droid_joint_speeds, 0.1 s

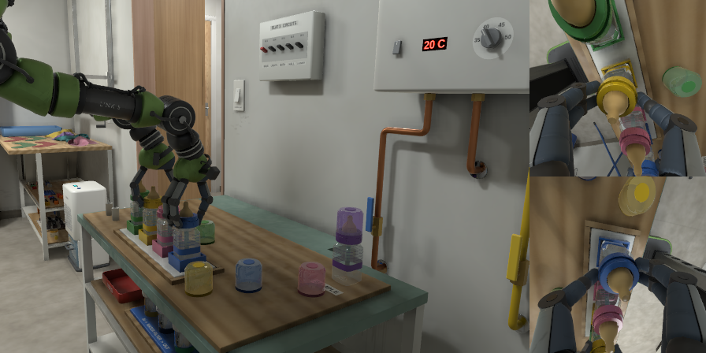R joints -2 -13 93 9 -50 163, 401 -200 131, -15 -4 -99, -95 -27 16, 47, tips 0 -33 145, 12 31 146, -12 32 147. L joints -36 -5 85 -10 -46 -163, 401 -1 131, -7 3 -100, 91 -41 -8, 47, tips 0 32 145, 12 -31 146, -12 -32 146. Torso joints 829. Base. Camera 11 -1039 400, 57 80 -18, 81 -58 2

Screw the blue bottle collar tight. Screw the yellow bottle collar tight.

[0.00, 0.00, 0.00, 0.00, 0.00, 0.00, 0.60, 0.000, -0.013, 0.002, 0.000, 0.011, 0.001, 0.000, 0.011, 0.000, 0.00, 0.00, 0.00, 0.00, 0.00, 0.00, 0.61, 0.000, 0.013, 0.002, 0.000, -0.012, 0.000, 0.000, -0.012, 0.000, 0.000, 0.000, 0.000, 0.00]
